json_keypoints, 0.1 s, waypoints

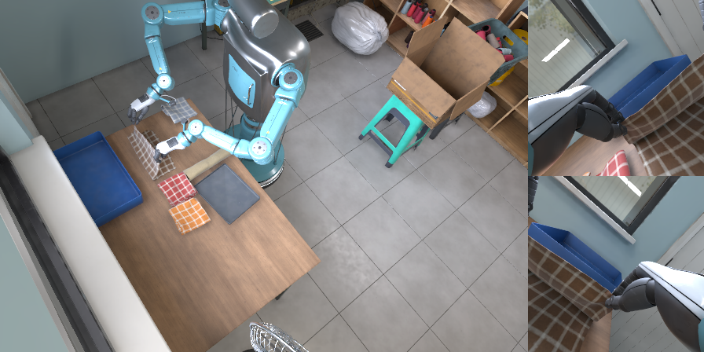R 620 -123 112, 43 7 -90, 90 -4 43, 0, tips 17 43 125, 16 54 126, 4 46 123. L 634 97 112, 42 -11 -90, -90 4 -43, 0, tips 15 -38 125, 23 -49 125, 5 -45 125. Base. Camera 932 908 1505, -39 -31 -87, -78 61 13
{"right": {"points": [568.0, -131.6, 219.7, 610.8, -122.9, 107.5, 628.8, -123.8, 116.1], "thumb": [17.3, 42.6, 125.3], "index": [16.4, 54.2, 126.3], "middle": [4.1, 45.6, 123.3]}, "left": {"points": [583.6, 109.6, 220.2, 625.0, 97.3, 107.8, 643.1, 96.5, 116.3], "thumb": [15.4, -37.5, 125.0], "index": [22.9, -49.3, 125.4], "middle": [5.1, -45.4, 124.6]}, "base": [0.0, 0.0, 0.000]}

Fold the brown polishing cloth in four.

{"right": {"points": [525.1, -128.5, 176.0, 582.8, -120.7, 70.6, 599.5, -121.5, 81.6], "thumb": [17.4, 64.7, 115.5], "index": [19.3, 36.1, 119.1], "middle": [4.8, 43.2, 121.4]}, "left": {"points": [540.8, 112.9, 176.4, 596.9, 99.9, 70.6, 614.2, 99.1, 81.9], "thumb": [17.6, -60.3, 116.2], "index": [18.7, -33.9, 118.2], "middle": [5.0, -41.3, 121.8]}, "base": [0.5, 0.3, 0.000]}
